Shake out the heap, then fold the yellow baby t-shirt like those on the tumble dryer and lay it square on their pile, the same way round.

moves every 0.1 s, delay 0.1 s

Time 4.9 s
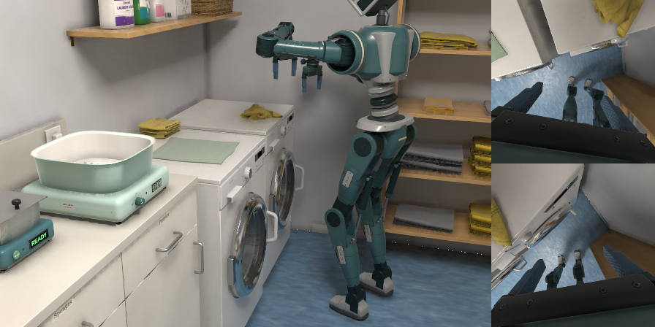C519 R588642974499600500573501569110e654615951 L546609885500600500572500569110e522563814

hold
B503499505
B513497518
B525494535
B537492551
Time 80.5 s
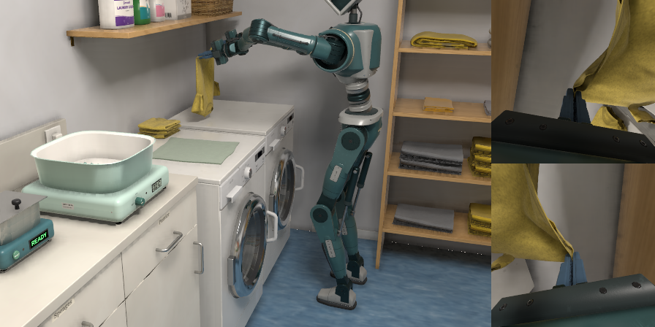C519 R460581959408524531473404494002e577583974 L446588912408524531527596507003e515550825

R511519504500500499500 L511518504499500499500e499504505
R513520504e510508510 L513520504499500499500e499505507
R513521504500500499500 L512519504499500498500e498507506
R513520504500500499500 L512521504e498508506
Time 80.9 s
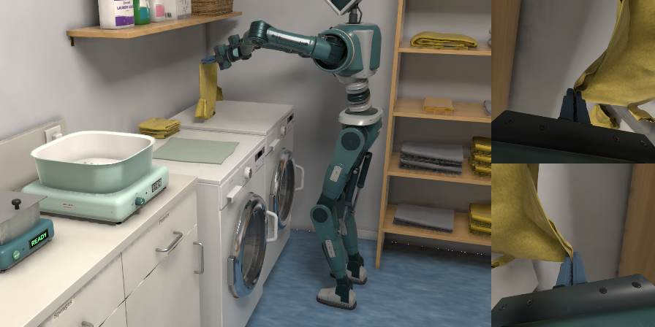C519 R464588960408525531472404494002e581587977 L450595913408525531528596506003e515552827

R512520505499501498500 L512520505499500499500
R512518508 L513519507499500499500
R513517511 L513516511
R514515513500500499500 L514515513500500499500
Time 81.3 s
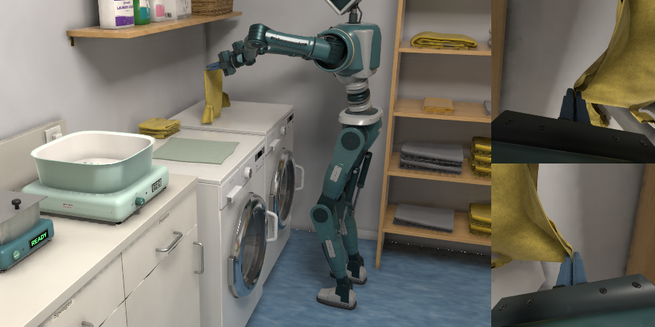C519 R469597963409527531470405495002e585591981 L455604915409528531531595505003e514556830

R514514515 L514513514500500499500
R513511516499500499500 L514511516499500498500
R513508517499500499500 L513508518e502502518
R513507518499500499500 L513506519499501499500e503500520
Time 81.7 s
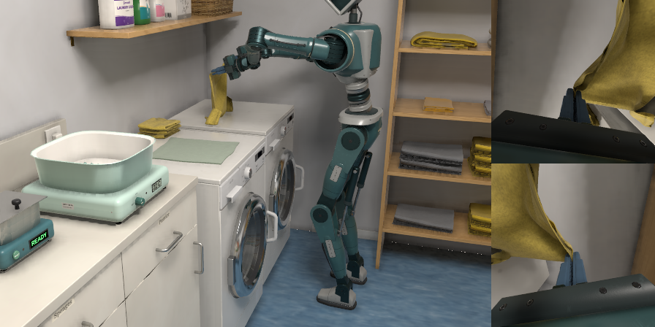C519 R475602969409529531469405496002e591594986 L461609921410530531532595504003e514559836

R514508519499500499500 L513506519499501499500
R513507519499500499500 L513506518499500499500
R513507519499500499500 L513506518499500499500
R511506515499500499500 L511505515
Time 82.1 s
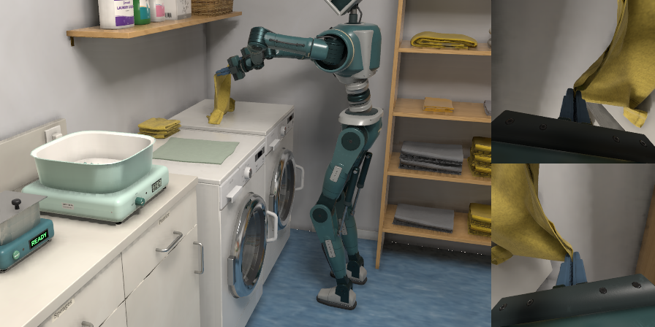C519 R480605976410530531467406497002e598595991 L466612929410532531534594502003e515560844

R508504511 L508503511
R504502505 L504502505
hold
hold
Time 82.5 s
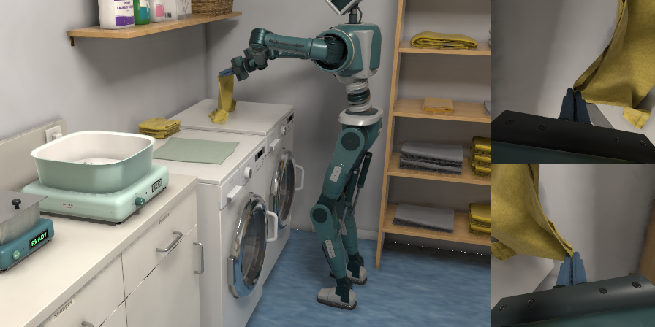C519 R484607981410532531466406498002e603595994 L470613933410532531534594502003e516562848

hold
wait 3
R499498497502500499500 L500501498501500499500
R499497493503500498500 L499503495503500498500
R499495488505500498500 L499505491505500498500
